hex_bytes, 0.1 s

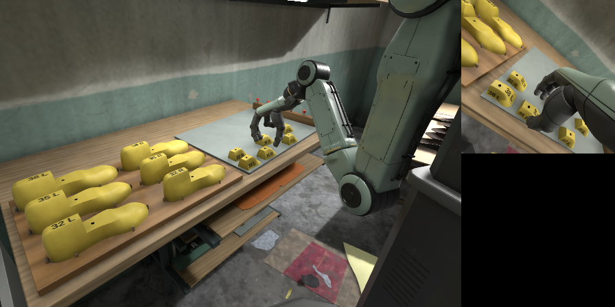R 134 367 775, 2 100 -2, -74 3 67, 55, tips 20 19 148, 31 94 150, 8 93 150, -13 48 79. Base. Camera 444, 1 48 88, 100 -2 0

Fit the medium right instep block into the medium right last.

800802834800800800863800800800800800800800800800800800800800800800
